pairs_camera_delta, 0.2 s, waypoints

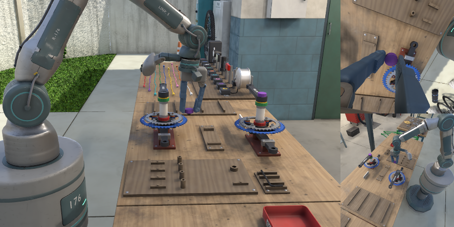R 50 -16 1233, -9 95 30, -100 -7 -7, 30. Base. Camera 513, 0 -95 -32

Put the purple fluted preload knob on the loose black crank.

position x=-67 y=-75 z=+72 rotation rx=+0.5 ry=+0.0 rz=-0.2 grip=-4
